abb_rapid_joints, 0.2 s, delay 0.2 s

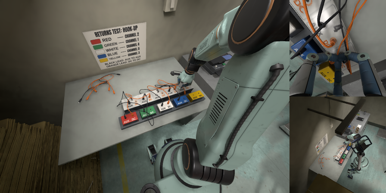R joints 28 15 118 9 37 23, 370 -192 955, 6 0 -100, 54 -84 3, 0, tips 0 -6 133, 8 3 132, -5 4 133. Torso joints 268. Base. Camera 39 189 1503, 51 -17 -85, -31 -95 0
MoveAbsJ [27.6,14.8,117.7,8.6,37.5,23.5], vmax, fine, tool0;
g_MoveTo 0.0;
Set_thumb [0.0,-6.3,132.7];
Set_index [7.7,3.3,132.3];
Set_middle [-5.1,4.0,132.6];
Set_torso [268.3];
Set_base [0.0,0.0,0.0];

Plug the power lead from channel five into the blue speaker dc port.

MoveAbsJ [28.0,10.6,115.5,7.6,43.9,24.3], vmax, fine, tool0;
g_MoveTo 18.6;
Set_thumb [0.0,12.3,115.9];
Set_index [-16.3,-10.0,106.6];
Set_middle [18.3,-10.4,106.6];
